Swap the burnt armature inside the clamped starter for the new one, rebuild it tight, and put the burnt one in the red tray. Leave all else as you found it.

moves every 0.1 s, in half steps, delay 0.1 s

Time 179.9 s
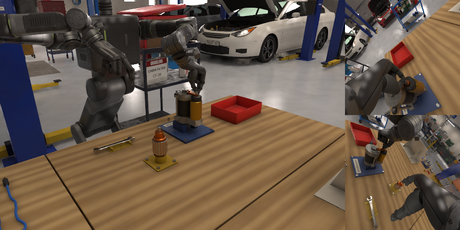C523 R448558468500600500597500476094t515492624i524601626m507602625r490540566l479539559e346515466 L521579498501600501429501430000t508451619i517446624m507455563r490457556l478458551e512523556

L499496494498484502500t505518506i498493501m500501506r500501504l500501504
Lt505521506i498491501m499501510r500502506l501502504
L501502496500520502500t506523507i499491501r500501504l500501503
L501506494500564502500t509523506i500495500l500500502
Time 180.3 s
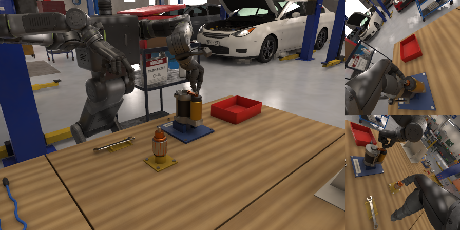C523 R447558468500600500597500476094t515492624i524601626m507602625r490540566l479539559e346514466 L520578497501600500445501417000t508455619i516439625m507457569r490459560l478459555e508521553

L502504498502600502500t508513503i500499500m500500502r500500502l500500502e553468551
L501496506500614502500t502501500r500500502
L498496510500614502500t499496499r500500502l500500502
L495498505500614500500t498495499r500500502
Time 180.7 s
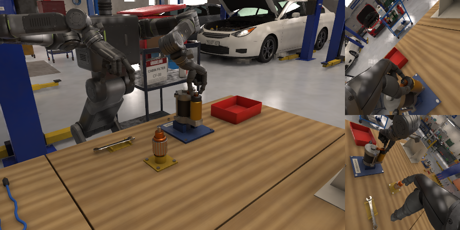C523 R448559467500600500597500476094t515492624i524601626m507602625r490540566l479539559e346514466 L521579496500600500407500464016t517477625i516435625m506457574r490460564l478460557e518516562

L496498501500616500500r500500502
L498498502500616500500l501501501e551490585
L500498502500616502500t500499500
L499498504500614502500e541508585
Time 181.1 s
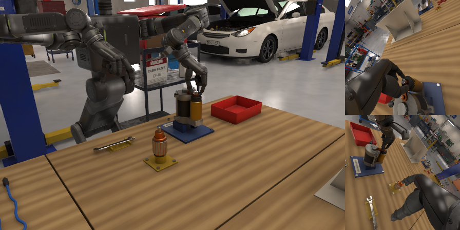C523 R448559467500600500597500476094t515492624i524601626m507602625r490540566l479539559e346514466 L520579496500600500411500545011t516472625i515435626m506457574r490460566l478460559e530513579

L503498507500606500500t497499500
L505498507500592500500t494499500
L507500505500582500500t490501500e514516539
L511500506500576500500t488503500e511518522
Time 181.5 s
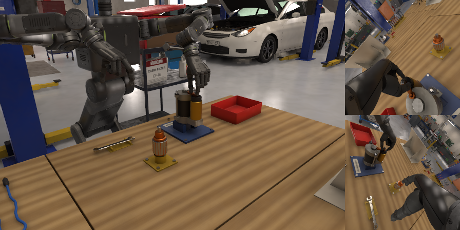C523 R447559467500600500597500476094t515492624i524601626m507602625r490540566l479539559e346515466 L519579496500600501468500595008t524469624i515435626m506457574r490460566l479461559e537515593

L506502503500574502500t492503500e507530509
L502502500500574502500t499501500
L498496498498578502500t502500500e500574486
L498496502500584500500t503500500e491596466
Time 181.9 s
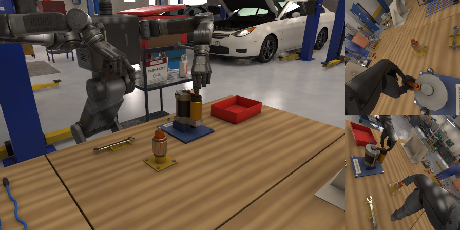C523 R448559468500600500597500476094t515492624i524601626m507602625r490540566l479539559e346515466 L521579496500600500521499598010t512471624i515435626m506457574r490460566l479461559e538521596

L499498504500592500500e478590446
L501500504500602500500t501500500
L500500502500610500500t501498500i500502500
L498498502500608500500t501495500i500505500
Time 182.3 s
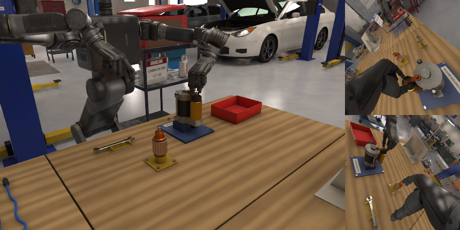C523 R448559467500600500597500476094t515492624i524601626m507602625r490540566l479539559e346515466 L520579496500600500576500564010t514471624i515435626m506457574r490460566l479461559e534537585

L498498502500604498500i500506500
L499496504498580498500t500496500i500506500
L499494504500544498500t500501500i501506500
Li501506500
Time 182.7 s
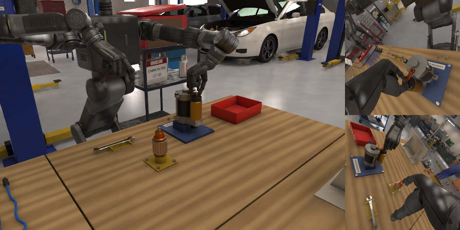C523 R448559467500600500597500476094t515492624i524601626m507602625r490540566l479539559e346515466 L520579496499600500600501500004t515468625i516441626m506457574r490460566l479461559e521534564

Lt501494498i501505498
L503498505500482498500t501489497i502509496m500500497r500500497l500500498
L502498502500446498500t501486496i502514494
L502498502498414500500t501486496i502515494m500500497r500500497l501500497e571522598
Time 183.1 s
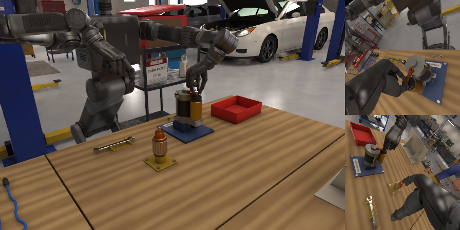C523 R448558467500600500597500476094t515492624i524601626m507602625r490540566l479539559e346514466 L520579496500600500600500497002t515467624i516442626m506457573r490460565l479461559e520534563

L501496504498394500500m500500497r500500497
L501496504498388500500m500500497r500500497l501499498
L499496504498392502500m500500497r500500497l500500498
L499496504498400502500e532482578
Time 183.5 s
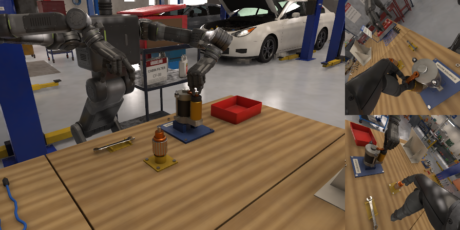C523 R448559468500600500597500476094t515492624i524601626m507602625r490540566l479539559e346514466 L520579496501600501579499561001t514465624i516442625m506456569r490460561l479460556e533538584

L499496504498406502500t502488496m500500497r500500497l500500498
L499496504498410500500
L499496504498412500500e507486521
L497496504498412500500i502514495m500500497r500499498l500499498
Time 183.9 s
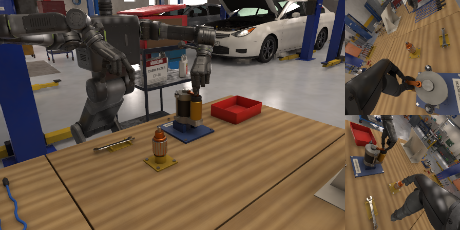C523 R448559467500600500597500476094t515492624i524601626m507602625r490540566l479539559e346515466 L520579496500600501523499597001t514465624i516442626m506456566r490460558l479460553e538534596

L497498504498410500500
L497496504500408500500
L498496502500396500500t504488497m500499499r499499499l500499499
L496496501498388500500e473492427
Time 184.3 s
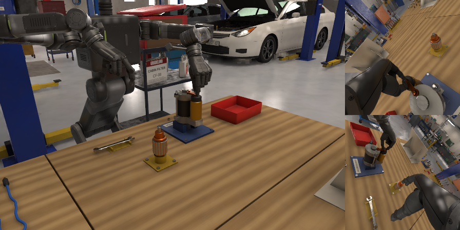C523 R448559467500600500597500476094t515492624i524601626m507602625r490540566l479539559e346515466 L521579496500600501460499592001t512465623i516442626m506456563r491459557l478459551e538532594

L496496501498384500500
L494496501498382500500t511489497i503514495r500498500
L490498496500382500500t507490497i502514495e443484402
L489498494500384498500e434454403
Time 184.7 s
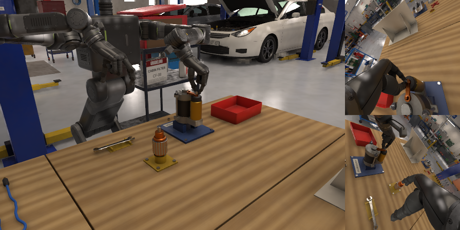C523 R448558468500600500597500476094t515492624i524601626m507602625r490540566l479539559e346515466 L522579497499600500406499533000t508460622i516446625m506455563r490458556l478458551e531532578

L489496494500384498500e428440408
L489496492500384498500e422452419
L493496493498382500500e421478423
L495496491498398500500e427488438
